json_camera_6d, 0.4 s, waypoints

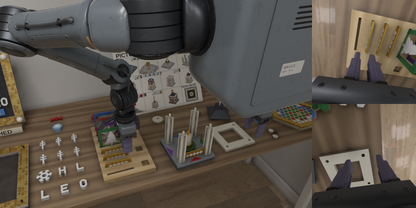R 395 106 1087, -2 83 55, 38 52 -76, 56. L -103 150 939, -2 83 55, -35 -52 78, 20. Base. Camera 749, 2 -83 -55
{"right": {"position": [0.395, 0.106, 1.087], "rotation": [0.923, -0.198, 0.329, 0.384, 0.518, -0.765], "gripper": 0.056}, "left": {"position": [-0.103, 0.150, 0.939], "rotation": [-0.935, 0.181, -0.305, -0.354, -0.522, 0.776], "gripper": 0.020}, "base": [0.000, 0.000, 0.000]}

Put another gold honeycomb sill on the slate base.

{"right": {"position": [0.395, 0.105, 1.087], "rotation": [0.923, -0.198, 0.329, 0.384, 0.518, -0.765], "gripper": 0.056}, "left": {"position": [-0.148, 0.180, 0.952], "rotation": [-0.938, 0.178, -0.297, -0.346, -0.524, 0.779], "gripper": 0.020}, "base": [0.000, 0.000, 0.000]}
